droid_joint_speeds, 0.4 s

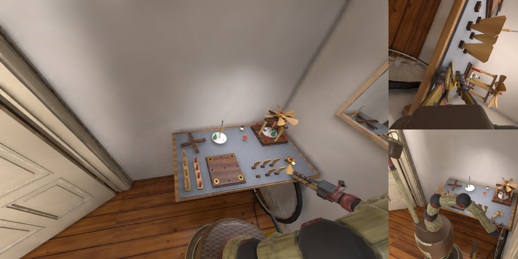R joints 72 25 40 84 69 67 104, 423 -446 49, 80 34 -50, 31 49 82, 13. Torso joints 176. Base. Camera 55 186 829, 69 2 -72, 2 -100 0

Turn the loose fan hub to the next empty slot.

[-0.10, -0.23, -0.21, 0.03, -0.61, -0.14, 0.29, 0.90, 0.000, 0.000, 0.000, 0.000]
